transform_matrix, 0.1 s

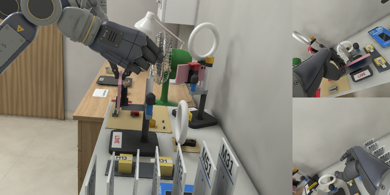R 633 -71 326, 36 78 -50, 91 -42 0, 23, tips 15 20 125, 15 73 126, 7 44 74, -10 40 66, -21 39 59. L 524 104 222, 5 -8 -100, -95 -31 -2, 2, tips 15 -36 124, 24 -53 125, 6 -54 125, -10 -43 56, -22 -41 51. Camera 734 -658 453, -15 92 -35, 98 20 9
right matrix: 0.215 0.907 0.362 0.633 0.455 -0.422 0.785 -0.071 0.864 -0.004 -0.503 0.326; gripper: 0.023; thumb: 0.015 0.020 0.125; index: 0.015 0.073 0.126; middle: 0.007 0.044 0.074; ring: -0.010 0.040 0.066; little: -0.021 0.039 0.059
left matrix: 0.308 -0.950 0.048 0.524 -0.947 -0.311 -0.082 0.104 0.093 -0.020 -0.995 0.222; gripper: 0.002; thumb: 0.015 -0.036 0.124; index: 0.024 -0.053 0.125; middle: 0.006 -0.054 0.125; ring: -0.010 -0.043 0.056; little: -0.022 -0.041 0.051

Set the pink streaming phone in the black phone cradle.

right matrix: 0.215 0.907 0.362 0.633 0.455 -0.422 0.784 -0.071 0.864 -0.004 -0.503 0.326; ring: -0.010 0.041 0.066; little: -0.021 0.039 0.060
left matrix: 0.307 -0.950 0.049 0.523 -0.947 -0.310 -0.084 0.104 0.095 -0.020 -0.995 0.217; gripper: 0.000; thumb: 0.020 -0.073 0.104; index: 0.018 -0.032 0.114; middle: 0.005 -0.037 0.115; little: -0.021 -0.041 0.051
